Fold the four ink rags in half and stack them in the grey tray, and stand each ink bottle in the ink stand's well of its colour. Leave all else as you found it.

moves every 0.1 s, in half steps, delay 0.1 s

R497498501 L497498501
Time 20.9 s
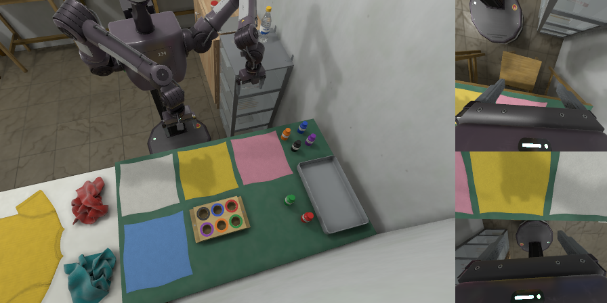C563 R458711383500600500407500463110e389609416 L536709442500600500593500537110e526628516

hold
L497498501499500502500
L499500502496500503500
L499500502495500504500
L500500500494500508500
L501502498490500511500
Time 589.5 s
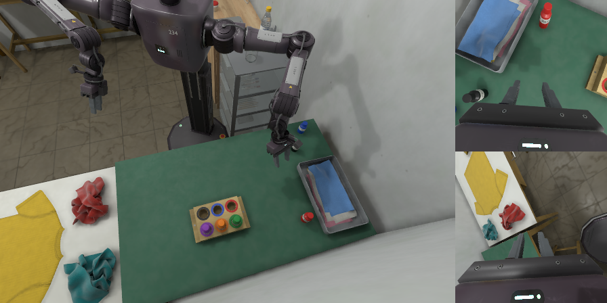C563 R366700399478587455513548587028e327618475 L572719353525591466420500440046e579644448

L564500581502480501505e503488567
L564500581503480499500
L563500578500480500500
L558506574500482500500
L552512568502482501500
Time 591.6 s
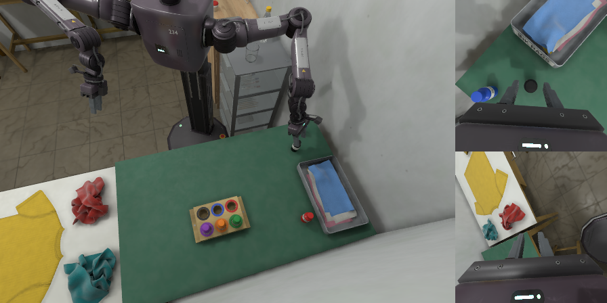C563 R366700399478587455513548587028e328618475 L596729382532591474437500422051e578639469

L495518504
L498520504
L499516502
L499510502
hold
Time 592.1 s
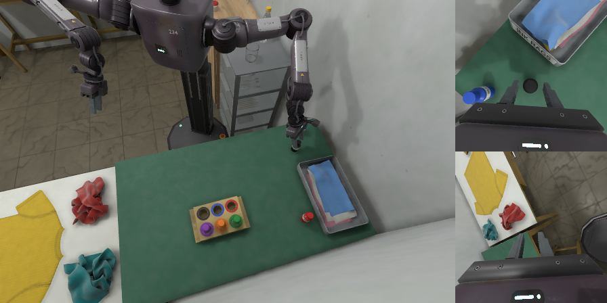C563 R366700399478587455513548587028e328618475 L596734382532591474437500422051e578639468

hold
L498498504500500500497
hold
hold
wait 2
L499498502498500499497
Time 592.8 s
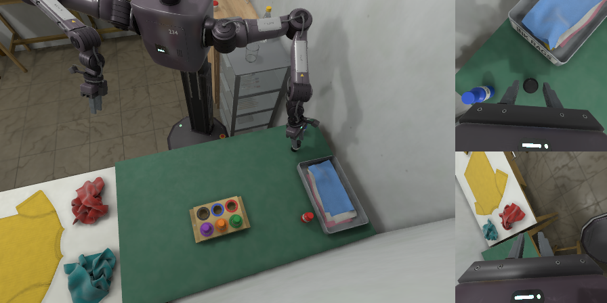C563 R366700399478587455513548587028e328618475 L596734382532591475437500422048e578639468

hold
L499496502500500500497
L499496502
L499498502500500500497
hold
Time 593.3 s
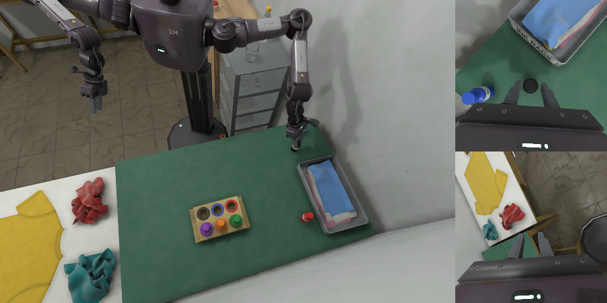C563 R366700399478587455513548587028e328618475 L596734382532591474437500422039e578639468

L498498504500500500497
hold
L499498502500500500497
L499498502
L499498502500500500497
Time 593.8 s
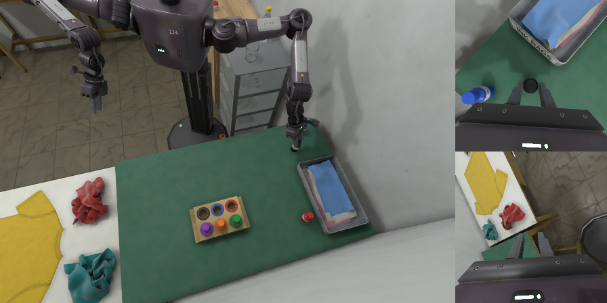C563 R366700399478587455513548587028e328618475 L596734382532591474437500422033e578639468

hold
L498498504498500499497
hold
L498498504500500500497
hold
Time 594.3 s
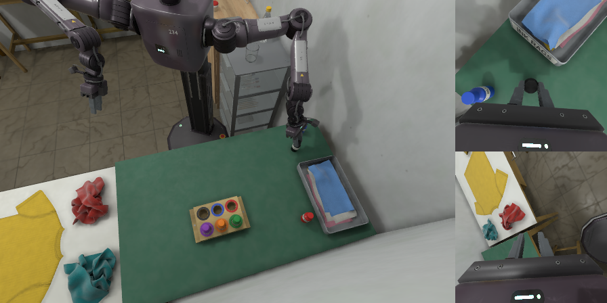C563 R366700399478587455513548587028e328618475 L596734382532591474437500422024e578639468

L499498502500500500497
hold
hold
L499498502500500500497
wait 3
L499482502
L499466502
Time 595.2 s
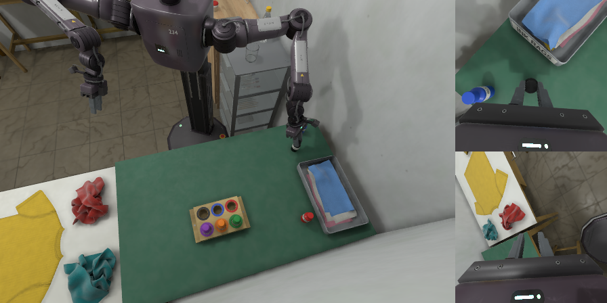C563 R366700399478587455513548587028e328618475 L596734382532591475437500422024e578639468

L498450504e498502512
L495438502e498504512
L481440490498504499500e500502500
L464452474500508500500e504502480
L444472457500514500500e507506461
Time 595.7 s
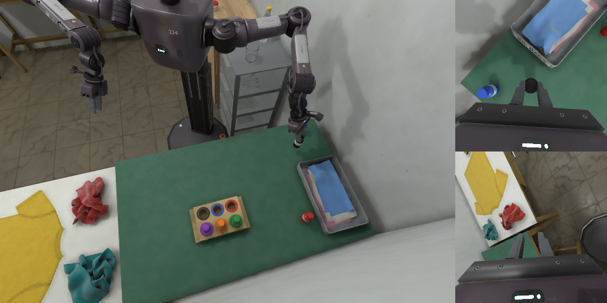C563 R366700399478587455513548587028e328618475 L593720380532591473436500424024e578639469

L429490447500518500500e508510446
L423498444500520500500
L423498444500520500500
L422500446500520500500
L422498446498520499500
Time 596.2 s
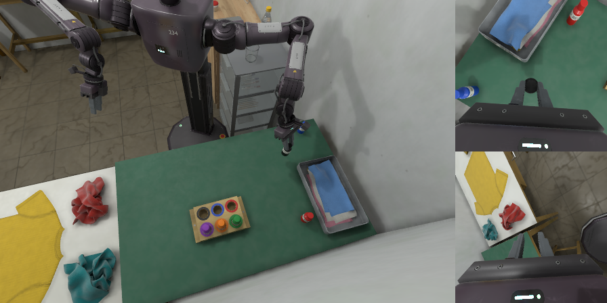C563 R366700399478587455513548587028e328618475 L574718365526591469423500436024e579642453

L423498444498520499500
L422498446500520500500
L422498446500522500500
L422498446500522500500
L423498444500520500500
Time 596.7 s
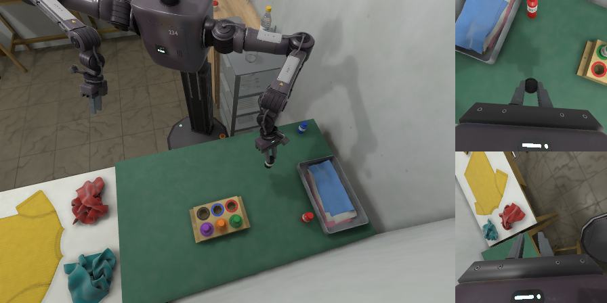C563 R366700399478587455513548587028e328618475 L552718349520591464412500453024e576646434

L423498444500520500500
L422498446500520500500
L422496446497520501500e464508431
L422498446497520501500
L422496446498520499500
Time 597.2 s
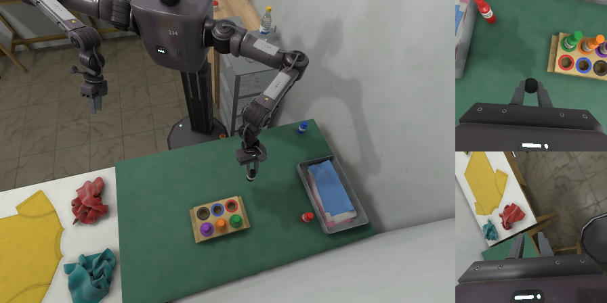C563 R366700399478587455513548587028e328618475 L531718333512591461405500470024e567650415

L421498447500520500500
L422498446500520500500
L424498447500520500500
L424496447500520500500
L422496446497520501500
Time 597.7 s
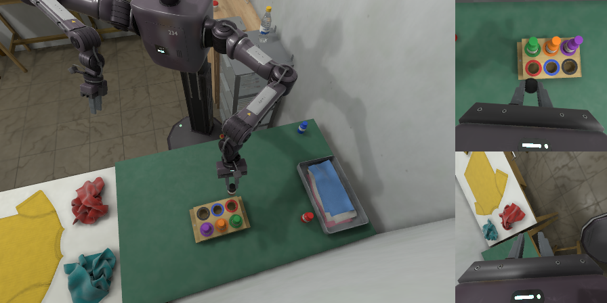C563 R366700399478587455513548587028e327618475 L510718317505591460401501489024e553652399

L422498446497520501500
L424498447500520500500
L426498448500520500500
L436508458498516499500
L451516468498512499500
